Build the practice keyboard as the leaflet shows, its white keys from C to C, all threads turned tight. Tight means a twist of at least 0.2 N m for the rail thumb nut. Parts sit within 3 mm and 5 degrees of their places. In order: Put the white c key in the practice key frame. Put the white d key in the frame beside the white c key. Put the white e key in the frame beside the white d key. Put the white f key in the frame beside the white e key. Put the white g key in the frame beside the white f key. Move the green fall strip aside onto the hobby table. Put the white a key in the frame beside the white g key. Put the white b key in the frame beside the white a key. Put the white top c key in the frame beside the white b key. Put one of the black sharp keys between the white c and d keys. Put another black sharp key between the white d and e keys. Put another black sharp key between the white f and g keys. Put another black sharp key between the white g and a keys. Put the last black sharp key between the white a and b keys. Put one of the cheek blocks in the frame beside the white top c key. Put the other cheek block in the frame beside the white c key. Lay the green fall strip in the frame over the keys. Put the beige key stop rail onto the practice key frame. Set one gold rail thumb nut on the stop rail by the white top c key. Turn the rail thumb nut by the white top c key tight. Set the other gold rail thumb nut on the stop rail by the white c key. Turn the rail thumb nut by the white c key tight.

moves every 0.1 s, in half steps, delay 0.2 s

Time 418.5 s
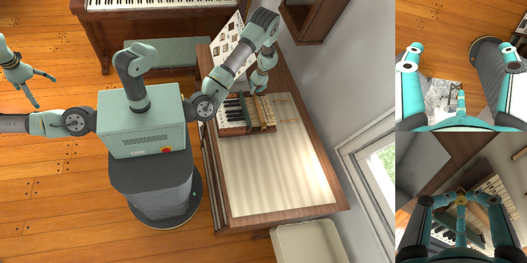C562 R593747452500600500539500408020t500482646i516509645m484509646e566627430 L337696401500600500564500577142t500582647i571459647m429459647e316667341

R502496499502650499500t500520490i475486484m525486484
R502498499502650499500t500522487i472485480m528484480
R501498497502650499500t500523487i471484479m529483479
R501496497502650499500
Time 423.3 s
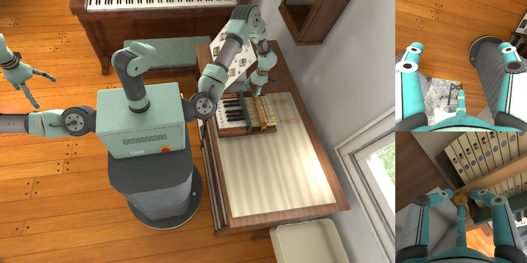C562 R593747452500600500427500431037t500474647i522515647m477513647e554631441 L337696401501600500564500577142t500582647i571459647m429459647e316667341

R500498500500350500500t500504500i496497500m504498500
R500498500500350500500t500510500i495497500m505497500
R502498499500358500500t500505500i495498500m505497500
R500498500500394500500t500505500i495497500m505497500
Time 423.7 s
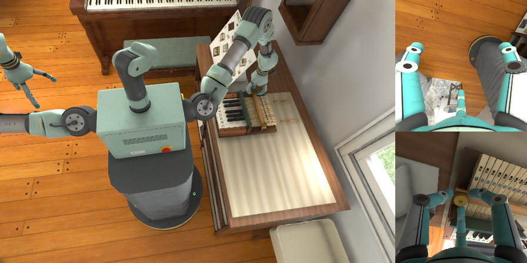C562 R593747452500600500510500400033t500476647i521512647m479512647e563628432 L337696401500600500564500577142t500582647i571459647m429459647e316667341

R501498497t500501499i497499499m503498499
Rt500510496i489494494m514495494
Rt500517491i480488487m524491486
Rt500520490i476485484m529489483
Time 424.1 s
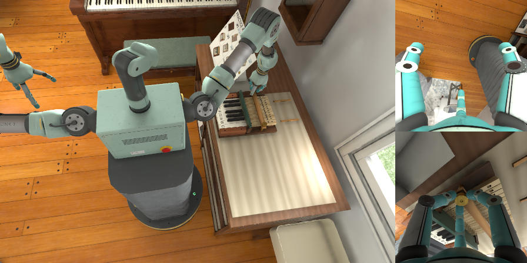C562 R593747453500600500559500419025t500481647i518510647m479507648e567627429 L337696401500600500564500577142t500582647i571459647m429459647e316667341

Rm524490485
R502496496500508500500t500519490m525490485
R502496496500546500500
R502496496500590500500i477485485
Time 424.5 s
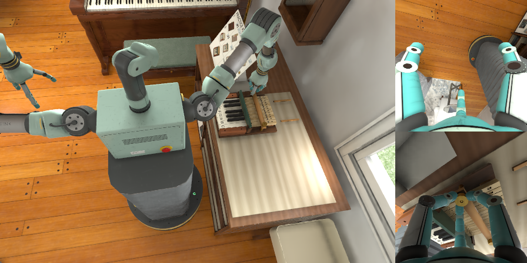C562 R593747453500600500561500421020t500483646i516510646m482506646e567627429 L337696401500600500564500577142t500582647i571459647m429459647e316667341

R502496496500626500500
R502496496502644499500
R502496496502650499500
R502496496502652499500
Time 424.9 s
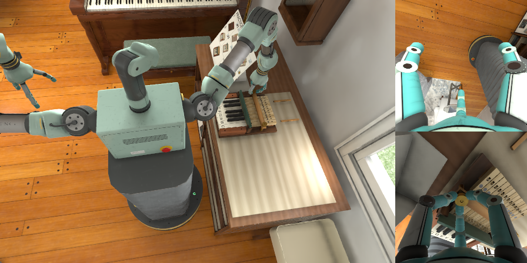C562 R593747453500600500522500403020t500483646i516509646m483506646e565627431 L337696401500600500564500577142t500582647i571459647m429459647e316667341

R502496496500654500500
R502496496500654500500
R501496497500654500500m524490486
R500496496500654500500
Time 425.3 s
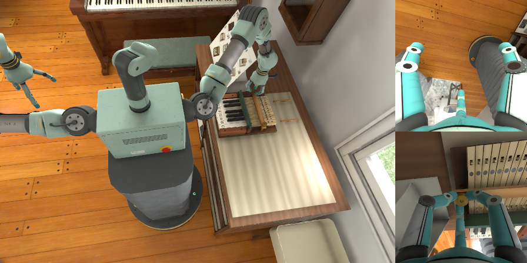C562 R593747453500600500446500416020t500483646i516509646m483506646e558629438 L337696401500600500564500577142t500582647i571459647m429459647e316667341

R500496496502654499500
R500496496502654499500
R500496496502654499500
R498496497500654500500e443556541
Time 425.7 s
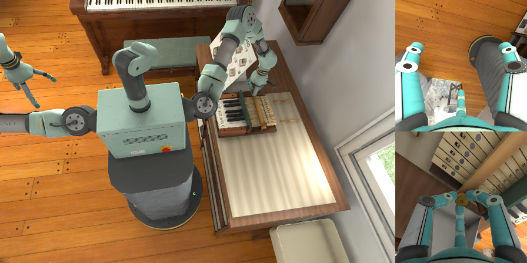C562 R593747453500600500402500481020t500483646i516509646m483506646e549634445 L337696401500600500564500577142t500582647i571459647m429459647e316667341

R499496498501654502500
R499496498503654501500
R499496498502654499500
R499496498502652499500i477487486m523490487e454560528
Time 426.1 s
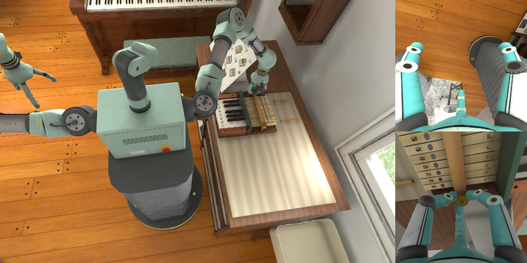C562 R593747452500600500426500567020t500484646i517509646m483506646e539645453 L337696401500600500564500577142t500582647i571459647m429459647e316667341

R497496499500652500500
R498496501502652499500t500513493i482490490m517493491
R500496500503652501500t500505498i494496497m506497497e470554516
R500496500502644499500t500499500i501500500m499500500
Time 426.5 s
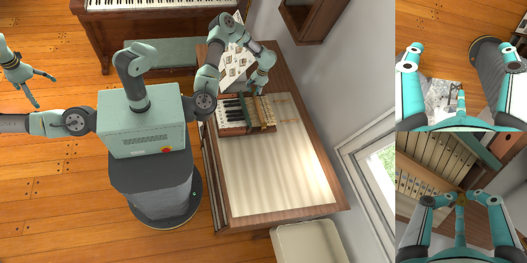C562 R593747452500600500488500599020t500484646i517509646m483506646e534652457 L337696401500600500564500577142t500582647i571459647m429459647e316667341

R500496500503606501500t500498500i501502500m498501500
R500498500500562500500t500498500i502502500m497501500
Rt500497500i502503500m497502500
Rt500494499i503503500m496504500
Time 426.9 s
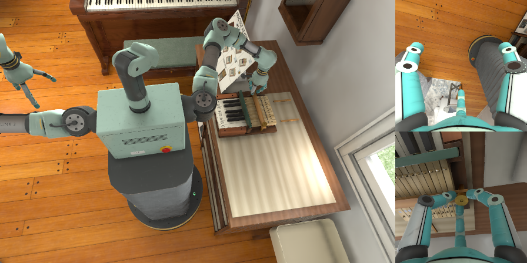C562 R593747452501600500555500584025t500480646i519509646m481507646e529660459 L337696401500600500564500577142t500582647i571459647m429459647e316667341

Rt500494500m497504500
Rt500496500m498504500
R501498497500492500500i501501500
R501498497500456500500
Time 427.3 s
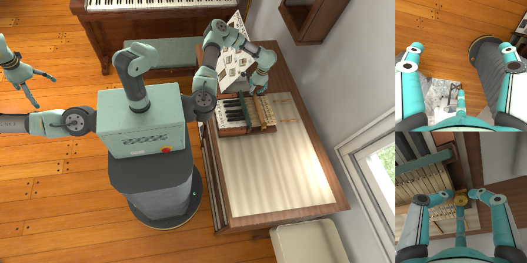C562 R593747453500600500560500580036t500474646i522512646m477512646e529661459 L337696401500600500564500577142t500582647i571459647m429459647e316667341

R501498497500412500500e516466492
R501498497500376500500
R501498497500358500500
R502498499500352500500e527444483
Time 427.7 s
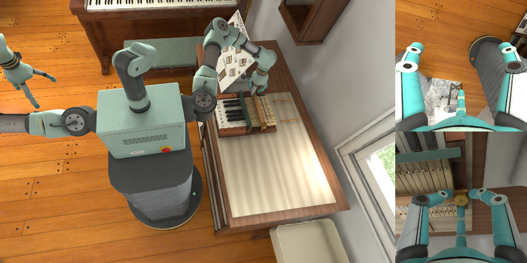C562 R593747452501600500538500592037t500473646i523513646m477513646e529660459 L337696401500600500564500577142t500582647i571459647m429459647e316667341

R502498499498350501500
R502498499498350501500
R502498499500348500500e538446475
R500498500500348500500
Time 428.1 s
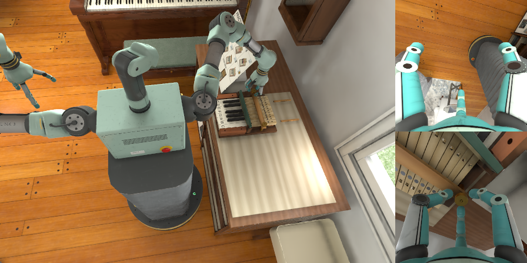C562 R593747452500600500462500592037t500473646i523513646m477513646e534651456 L337696401500600500564500577142t500582647i571459647m429459647e316667341

R499498498500350500500e543442467
R499498498500350500500
R502498499500350500500
R502498499500350500500
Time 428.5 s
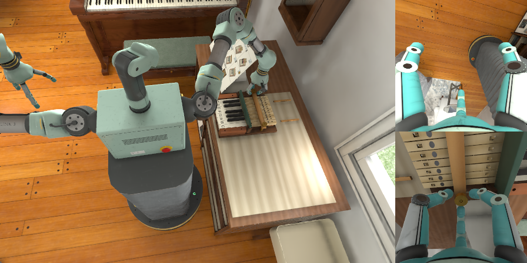C562 R593747452500600500404500526037t500473646i523513646m477513646e542640450 L337696401500600500564500577142t500582647i571459647m429459647e316667341

R502498499500350500500t500503500i497498500m503499500e555458455
R502498499499350498500t500511500i501499500m510495500
R504498500501356497500t500511500
R503498501500394500500t500510500m509495500
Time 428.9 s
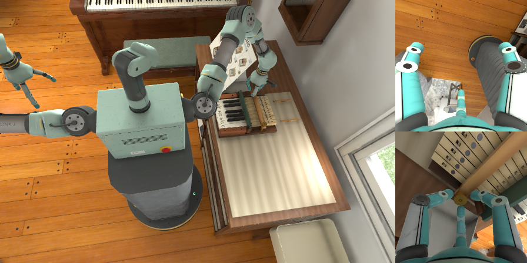C562 R593747452500600500414500449032t500477646i521515647m480512646e551633444 L337696401501600500564500577142t500582647i571459647m429459647e316667341

R502498499500438500500t500504497i490493496m507496496
R501498497500474500500t500513491i477486488m520489486
Rt500522485i468481479m530483476
Rt500520487i475486484m527485479
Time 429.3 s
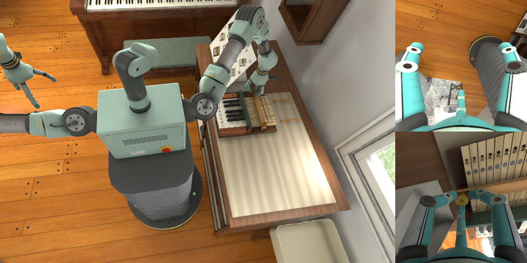C562 R593747453500600500446500416022t500482646i517510644m484509646e556630439 L337696401500600500564500577142t500582647i571459647m429459647e316667341

Rt500514492i482490490m520488486
Rm520488487
hold
R501496497500522500500
R501496497500560500500
R501496497500596500500i482491490
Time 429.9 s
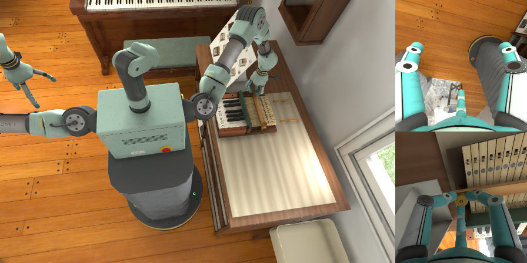C562 R593748453500600500447500415021t500482645i516509644m484509645e556630439 L337696401500600500564500577142t500582647i571459647m429459647e316667341

R501496497500620500500t500517491i479490488m523486484
R501496497502630499500t500520489i476488485m526484481
R501496497502634499500t500517491i479490488m523486484
R501496497502612499500t500516492i480491489m521486485e458536535
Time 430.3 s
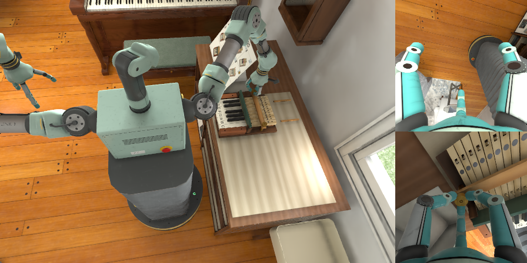C562 R593748452500600499414500450020t500482645i516509644m484509645e549634445 L337696401500600500564500577142t500582647i571459647m429459647e316667341

R501496497502574499500t500514493i482492490m520487487
Rt500517491i479490488m523485484
R501496497500514500500t500514493i482492490m520487487
Rt500516492i480491489m521486486
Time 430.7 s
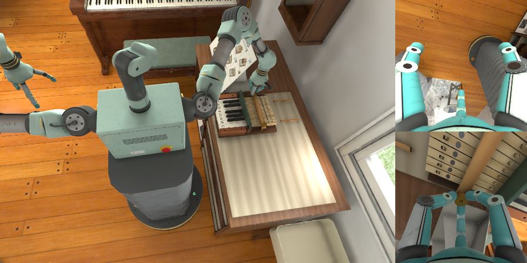C562 R593748452501600500400501504020t500482645i516509644m484509645e544638449 L337696401500600500564500577142t500582647i571459647m429459647e316667341

Rt500518490i477489486m524484482
Rt500521488i474488483m527483479
R501496497500518500500t499522487i473487482m528482478
R501496497500550500500
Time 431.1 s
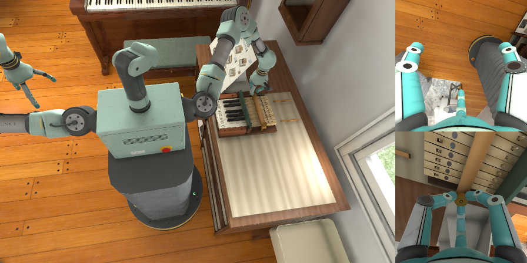C562 R593748452500600500400500507020t500482645i516509644m484509645e544638449 L337696401500600500564500577142t500582647i571459647m429459647e316667341

R501496497500562500500
R502496499502550499500t499519489i476489484m525483481
Rt499520489i474488483m526482480
Rt499521488i473487482m527481478
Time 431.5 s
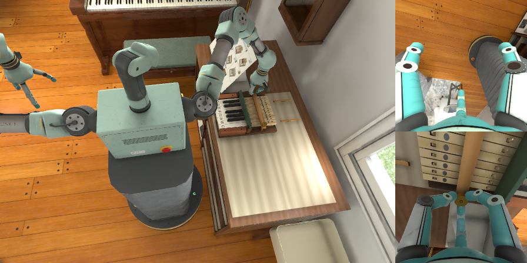C562 R593748452500600500403500525020t500483645i516509644m484509645e542641451 L337696401500600500564500577142t500582647i571459647m429459647e316667341

Rt499521488
Rt499521488
hold
R501494497500506500500
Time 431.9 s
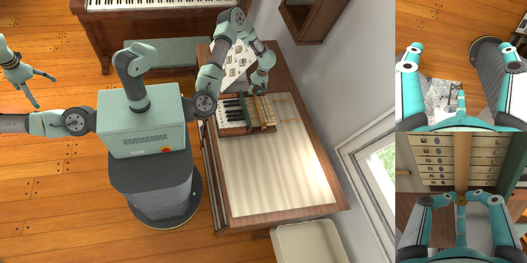C562 R593748452501600500407501536020t500483645i516508644m484509645e541642452 L337696401500600500564500577142t500582647i571459647m429459647e316667341

R501496497500518500500
R499496498500528500500
R499496498500534500500
R499496498500530500500
R499494498501522502500t499521488i472489482m527480478
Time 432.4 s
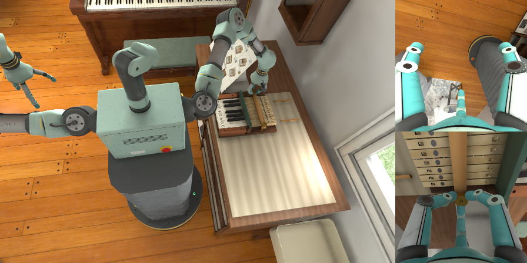C562 R593748453501600500410501544020t500482645i516508644m485509645e540643452 L337696401500600500564500577142t500582647i571459647m429459647e316667341

hold
hold
hold
hold
